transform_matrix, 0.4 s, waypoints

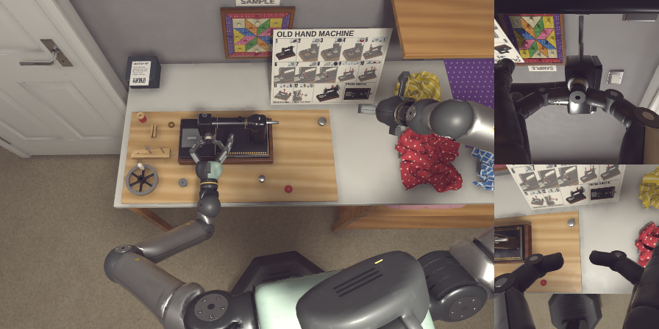R 541 -269 377, 57 0 -82, -13 -99 -9, 28, tips 0 -24 129, 23 99 133, 0 22 131, -23 101 131. L 632 219 145, 99 -13 5, 12 99 8, 15, tips 0 18 129, 23 -79 145, 0 -15 130, -23 -78 145. Base. Camera 140 157 1199, 34 -5 -94, -16 -99 -1
right matrix: 0.813 -0.135 0.566 0.541 -0.160 -0.987 -0.005 -0.269 0.559 -0.087 -0.824 0.377; gripper: 0.028; thumb: 0.000 -0.024 0.129; index: 0.023 0.099 0.133; middle: 0.000 0.022 0.131; ring: -0.023 0.101 0.131
left matrix: 0.064 0.124 0.990 0.632 0.069 0.989 -0.128 0.219 -0.996 0.076 0.055 0.145; gripper: 0.015; thumb: 0.000 0.018 0.129; index: 0.023 -0.079 0.145; middle: 0.000 -0.015 0.130; ring: -0.023 -0.078 0.145
base: 0.000 0.000 0.000

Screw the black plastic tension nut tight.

right matrix: 0.813 -0.135 0.566 0.541 -0.160 -0.987 -0.005 -0.270 0.559 -0.087 -0.824 0.377; index: 0.023 0.103 0.129; middle: 0.000 0.021 0.131; ring: -0.023 0.103 0.129
left matrix: -0.045 0.135 0.990 0.631 -0.662 0.738 -0.131 0.218 -0.749 -0.661 0.056 0.146; gripper: 0.020; thumb: 0.000 0.020 0.129; index: 0.023 -0.078 0.145; middle: 0.000 -0.018 0.130
